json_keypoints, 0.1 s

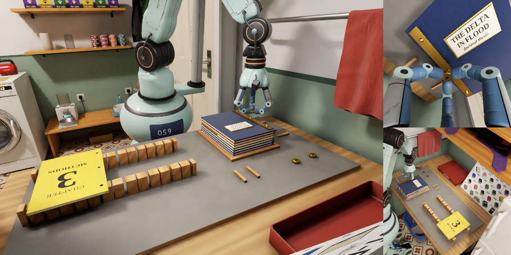R 315 219 100, 0 0 -100, -91 -40 0, 14, tips 0 -15 132, 13 8 132, -13 8 132. Base. Camera 884 -243 363, -84 36 -40, 41 91 -4
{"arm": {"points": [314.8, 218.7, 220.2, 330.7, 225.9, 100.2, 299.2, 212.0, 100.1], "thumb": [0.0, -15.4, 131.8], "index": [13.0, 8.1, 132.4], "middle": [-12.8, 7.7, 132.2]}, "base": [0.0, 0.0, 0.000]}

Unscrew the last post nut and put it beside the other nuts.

{"arm": {"points": [335.3, 212.4, 222.7, 345.6, 212.8, 102.7, 325.6, 212.3, 102.7], "thumb": [0.0, -10.2, 128.7], "index": [4.7, 2.3, 126.3], "middle": [-5.1, 5.1, 128.0]}, "base": [0.1, 0.0, 0.000]}
